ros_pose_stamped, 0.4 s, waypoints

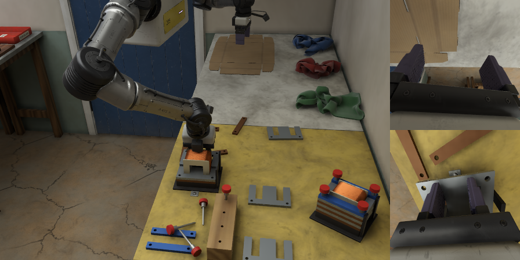R 303 -374 62, -5 28 -96, 99 17 0, 39. L 262 364 179, 0 0 -100, 0 -100 0, 94. Base. Camera 649 -1330 793, -30 79 -54, 94 33 -4
right_pose: {position: {x: 0.3029, y: -0.3736, z: 0.0615}, orientation: {x: -0.637, y: -0.758, z: -0.091, w: 0.110}}
right_gripper: {position: 0.0394}
left_pose: {position: {x: 0.2620, y: 0.3643, z: 0.1787}, orientation: {x: 1.000, y: 0.000, z: -0.001, w: 0.000}}
left_gripper: {position: 0.0940}
base: {forward: 0.0000, left: 0.0000, turn_left: 0.000}

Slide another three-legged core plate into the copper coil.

right_pose: {position: {x: 0.3030, y: -0.3729, z: 0.0607}, orientation: {x: -0.637, y: -0.758, z: -0.091, w: 0.110}}
right_gripper: {position: 0.0504}
left_pose: {position: {x: 0.2624, y: 0.3643, z: 0.1788}, orientation: {x: 1.000, y: 0.000, z: -0.001, w: 0.000}}
